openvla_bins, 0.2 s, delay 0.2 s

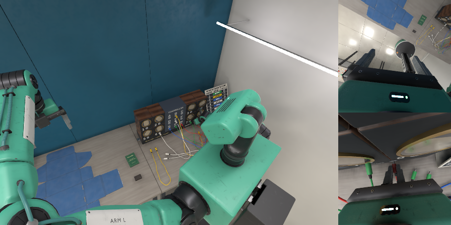R 247 99 1678, -23 34 91, 88 -32 34, 11. L -404 76 633, -1 71 70, 71 -49 50, 110. Base. Camera 1283, 1 -71 -70

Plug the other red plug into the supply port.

126 125 131 128 128 128 0 128 128 128 128 128 128 255 128 128 128
